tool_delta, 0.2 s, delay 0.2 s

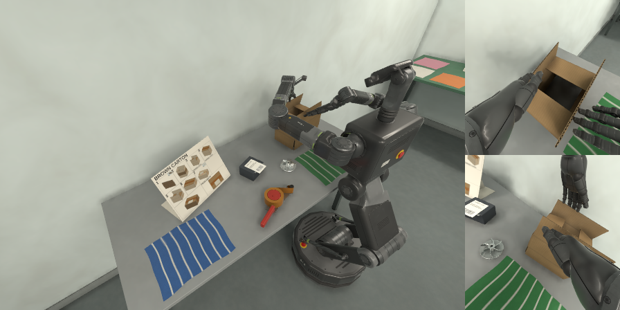R 469 824 1156, -12 97 -21, -72 6 69, 28, tips 56 104 75, 27 144 97, 1 151 106, -20 149 93, -40 123 85. L 338 777 1279, 34 91 -25, 14 -31 -94, 30, tips 56 -104 74, 27 -143 97, 3 -155 99, -18 -144 98, -38 -118 90. Base. Camera 1876, -5 67 74, 100 8 0

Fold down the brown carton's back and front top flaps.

R501501493498500498508t501499500i500500500m503519468r504507487l500500500 L507504503495501505484i500500500m513523520r508514513l496499499 B500500500
